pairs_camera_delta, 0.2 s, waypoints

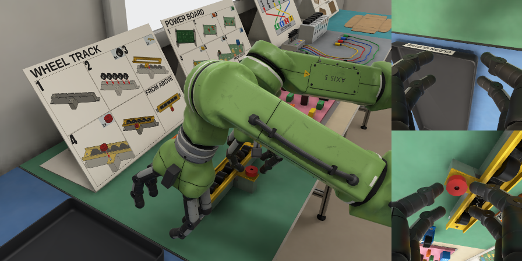R 125 68 767, 3 69 73, -99 -7 11, 32, tips 18 -24 146, 18 24 147, -18 24 146, -18 -24 146. L -53 135 586, -34 72 60, 77 58 -26, 60, tips 18 38 147, 18 -38 147, -18 -38 147, -18 38 147. Base. Camera 528, 0 -85 -52

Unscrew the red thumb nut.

R: position x=+6 y=+2 z=+0 rotation rx=+0.1 ry=+19.2 rz=+11.7 grip=-1 thumb thumb_x=+0 thumb_y=+0 thumb_z=+0 index index_x=+0 index_y=+1 index_z=+0 middle middle_x=+0 middle_y=+0 middle_z=+0 ring ring_x=+0 ring_y=+0 ring_z=+0 | L: position x=+0 y=+0 z=+0 grip=+1 thumb thumb_x=+0 thumb_y=+0 thumb_z=+0 index index_x=+0 index_y=+0 index_z=+0 middle middle_x=+0 middle_y=+0 middle_z=+0 ring ring_x=+0 ring_y=+0 ring_z=+0 | base forward=+0 left=+0 turn_left=+0.0
